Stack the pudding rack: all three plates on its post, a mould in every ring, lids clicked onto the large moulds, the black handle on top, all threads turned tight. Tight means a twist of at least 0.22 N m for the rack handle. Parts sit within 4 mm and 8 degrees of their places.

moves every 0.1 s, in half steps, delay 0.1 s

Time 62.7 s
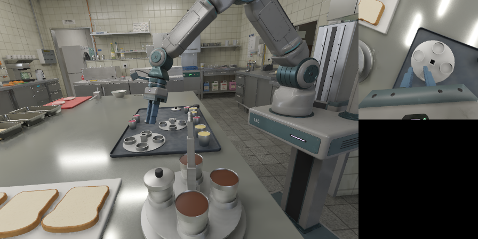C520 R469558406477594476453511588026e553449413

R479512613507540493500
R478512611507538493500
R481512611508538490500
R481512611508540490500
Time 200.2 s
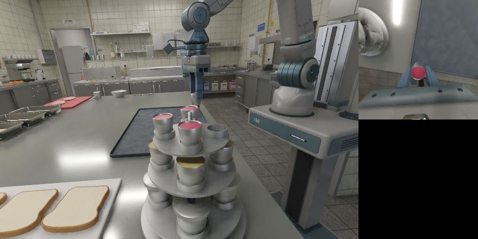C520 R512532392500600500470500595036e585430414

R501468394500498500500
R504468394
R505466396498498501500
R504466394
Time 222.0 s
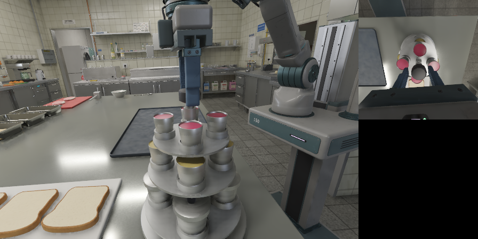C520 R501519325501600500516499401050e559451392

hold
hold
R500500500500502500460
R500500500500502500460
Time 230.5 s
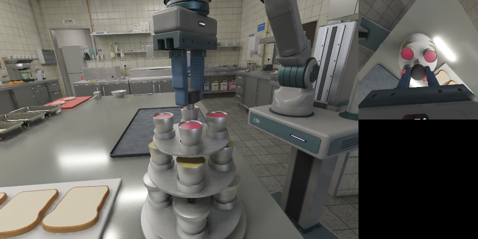C520 R501520325500600499424500435036e563450387

R500500503502608499500
R500500503502608499500
R500500503500608497500
R500500503500608497500
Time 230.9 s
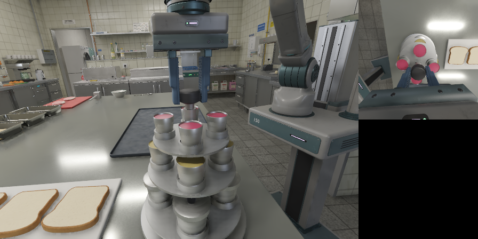C520 R501520325499600499400499507036e566449384

R501500502500608497500
R501500502499608496500
R501500502499608496500e515504480
R501500502498608497500
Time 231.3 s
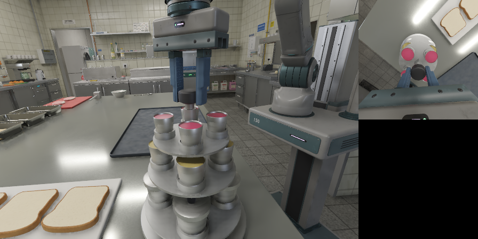C520 R501520325499600501434499575036e569450380

R501500502498608497500
R501500502498608497500
R501500502496608498500
R501500502496608498500
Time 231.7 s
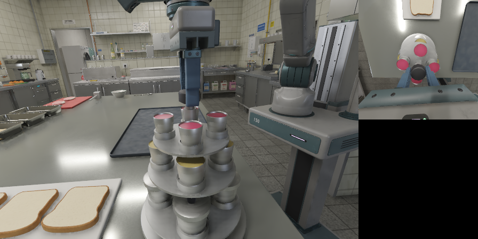C520 R501520325500600501507499600036e572451376

R501500502497608500500
R501500502497608500500
R501500502497608500500
R501500502498608501500
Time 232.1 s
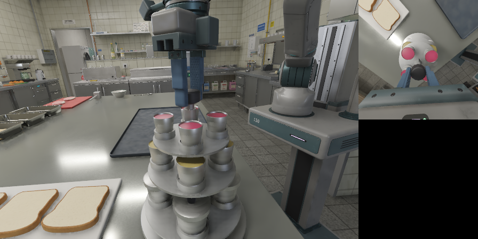C520 R501520325501600501575499566036e574452373

R501500502498608501500
R501500502498608501500
R501500502500608500500
R501500502500608500500
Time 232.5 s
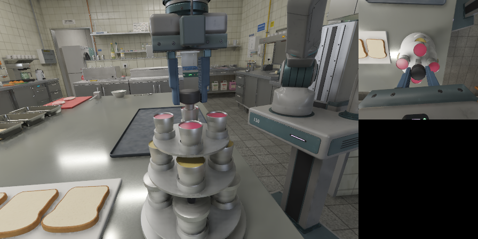C520 R501520325501600500600499493036e576453370

R501500502500608500500e517512476
R501500502500584500500
R501500502500542500500
R501500502500512500500
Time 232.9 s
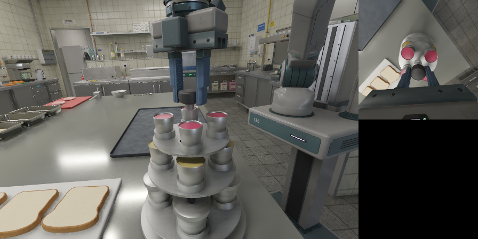C520 R501520325501600499575499433036e579455367

hold
hold
R501500502500498500514
hold
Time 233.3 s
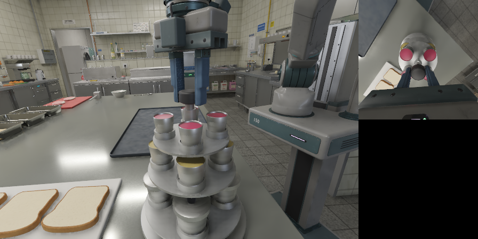C520 R501520325500600499573499432036e579455367

hold
hold
R498500501500476500500
R498500501500434500500
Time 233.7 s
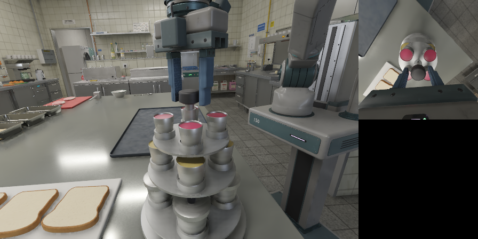C520 R502520325501600499574499433050e579454367

R500500500500404500500
R500500500501392502500
R500498500501390502500
R500498500500392500500
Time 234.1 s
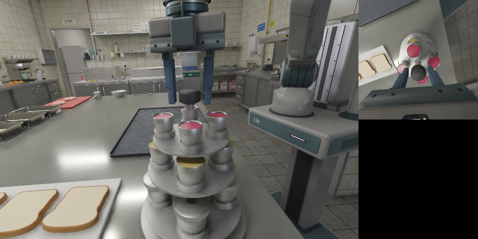C520 R501520325500600500600500496050e576453371

R500500500500392500500
R500500500500392500500
R501500502500390500500
R500498500498390501500
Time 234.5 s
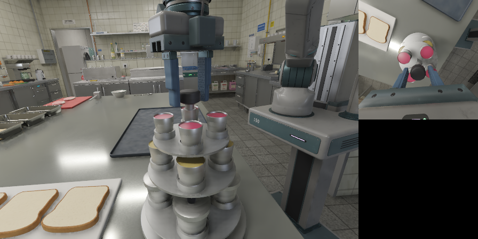C520 R502520325501600500574499568050e573451375

R500500500498392501500
R500500500501392502500
R500500500501392502500
R500498500500392500500
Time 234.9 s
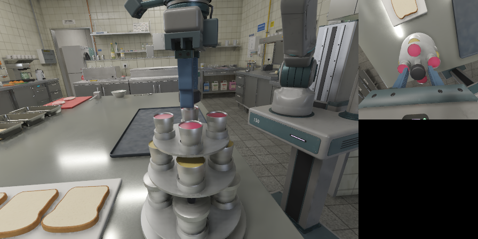C520 R501520325500600500513500599050e571450377

R500500503500392500500
R500500503500390500500
R500500500500390500500
R500500500501392502500
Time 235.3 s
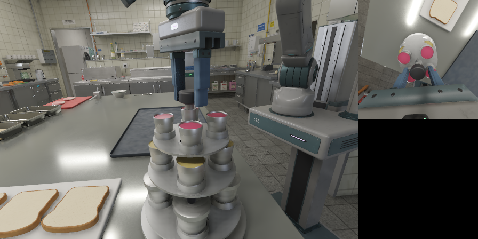C520 R501520325501600500431501572050e568450382

R500500500501392502500
R500500500500392500500e491500511
R500500500500392500500
R500500500498390501500
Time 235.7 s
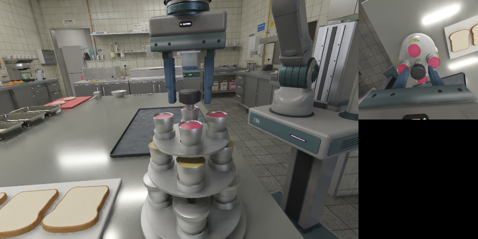C520 R501520325501600500400501502050e565450385

R500500500498390501500
R500500503500392500500
R500500500501392502500
R500500500500392503500
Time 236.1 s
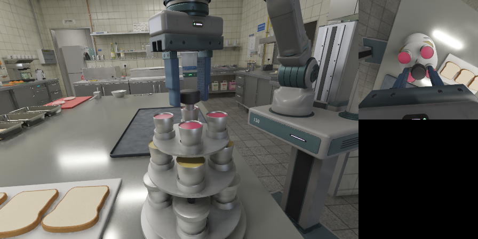C520 R501520325501600500428500430050e562450388

R500500500498392501500
R500500500500390500500
R500500500500414500500
R501500502500458500500
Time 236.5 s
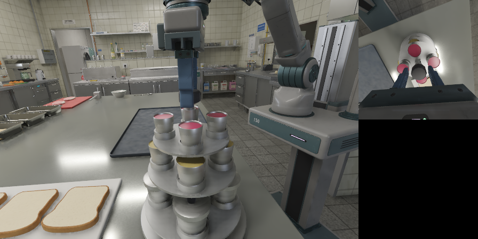C520 R501520325501600500498500400050e559451391

R501500502500488500500
hold
hold
R500498500500502500460
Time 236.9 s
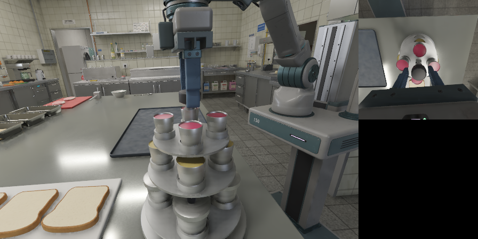C520 R501520325501600500509500400050e559451391

R500498500500502500460
R500500500500500500460
R500500503500500500490
R500500503500524500490
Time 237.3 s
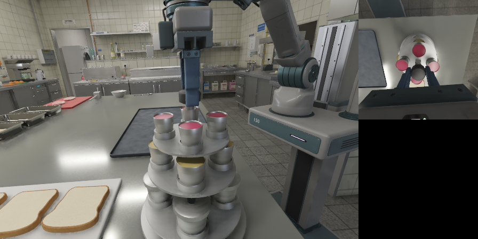C520 R502520325501600499509499400036e559451391

R500500503500566500490
R500500503500596500500
R500500503502608499500
R500500503502610499500
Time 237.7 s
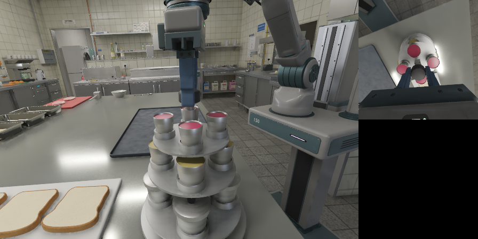C520 R502520325500600499470499405036e560451390

R500500503500610497500
R500500503500608497500
R500500503500608497500
R500500503500610497500
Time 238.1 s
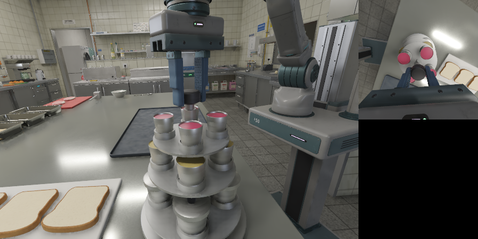C520 R501520325500600499411500454036e564450387

R501500504500610497500
R501500504500608497500
R501500504500608497500
R501500504499610496500e514504478
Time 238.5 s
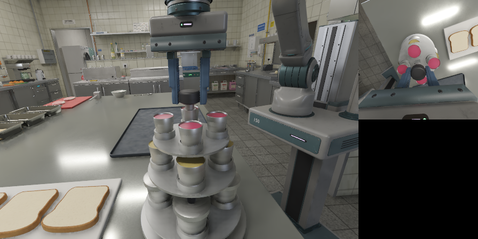C520 R501520325499600500405499530036e567449384

R502500503499610496500
R502500503499608496500
R502500503498608497500
R502500503498608497500
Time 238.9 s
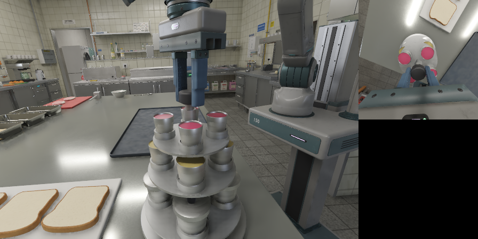C520 R501520325499600501463499593036e571450378

R502500503496608498500
R502500503496610498500
R501500502496610498500
R501500502497608500500
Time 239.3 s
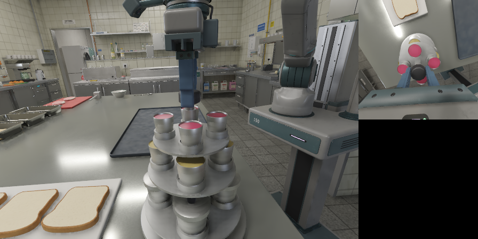C520 R501520325501600501540499592036e572451375

R501500502497608500500
R501500502498608501500
R501500502498610501500
R501500502498610501500
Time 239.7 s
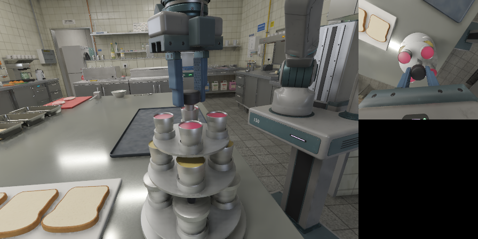C520 R501520325501600500589499546036e574452373

R501500502500608500500
R501500502500608500500
R501500502500608500500e517510476
R501500502500584500500
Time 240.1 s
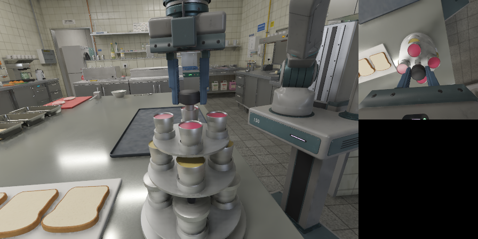C520 R501520325501600499592499460036e578454368

R501500502500542500500
R501500502500512500500
hold
hold
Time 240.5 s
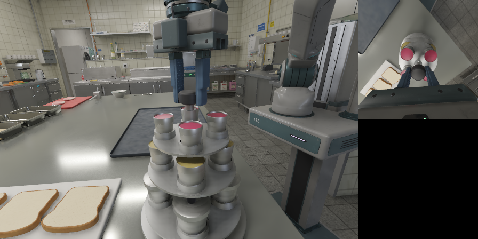C520 R501520325500600499577499436036e579454367

R501500502500500500514
hold
hold
hold
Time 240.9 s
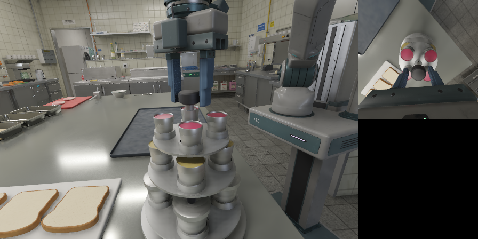C520 R502520325500600499576499435050e579454367

R499500498500474500500
R500500500500432500500
R498498501500402500500
R498498501500394500500
